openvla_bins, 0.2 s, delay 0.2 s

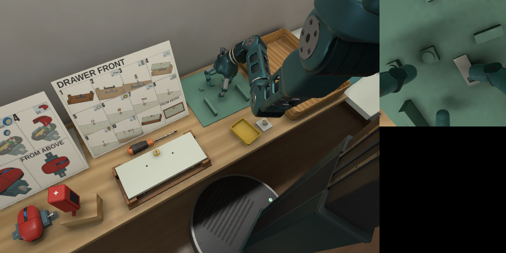R 122 -168 1052, -20 61 76, 90 43 -11, 70, tips 0 -43 151, 38 22 151, -38 22 151. Base. Camera 831, 3 -53 -85

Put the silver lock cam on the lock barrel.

130 126 127 128 128 128 121 128 128 128 128 128 128 128 128 128 128 128 128
